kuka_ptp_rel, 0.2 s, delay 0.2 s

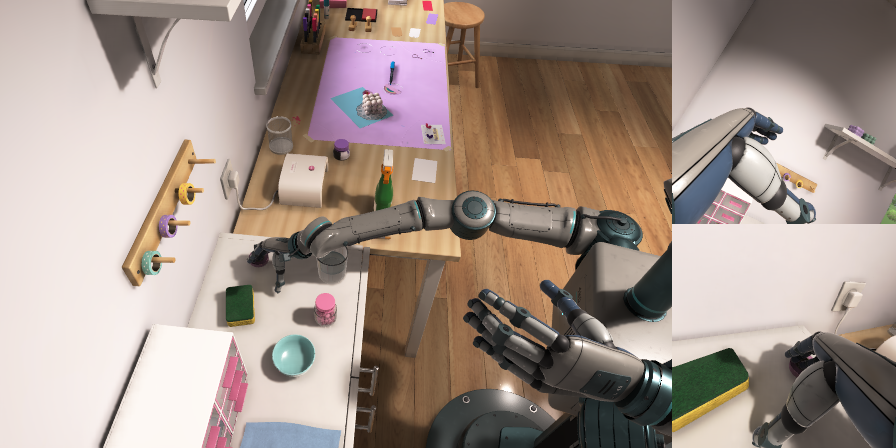R joints 92 0 70 31 -87 -50 95, 809 -10 29, 24 40 -88, 87 -50 1, 93, tips 15 -10 122, 21 103 119, 5 107 122, -13 105 119, -28 102 98. L joints 152 90 110 128 -66 -85 130, 317 238 570, 71 -70 -14, -69 -62 -38, 93, tips 15 10 122, 21 -103 119, 4 -105 123, -13 -106 119, -28 -102 98. Torso joints 680. Camera 423 567 1027, 21 -61 -77, -95 -32 0

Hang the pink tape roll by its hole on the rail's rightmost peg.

R: PTP_REL {A1 -0.51, A2 -3.06, A3 2.88, A4 -0.80, A5 -2.79, A6 -8.40, A7 11.75}
L: PTP_REL {A1 -0.16, A2 0.06, A3 0.12, A4 0.00, A5 -0.01, A6 0.06, A7 -0.07}
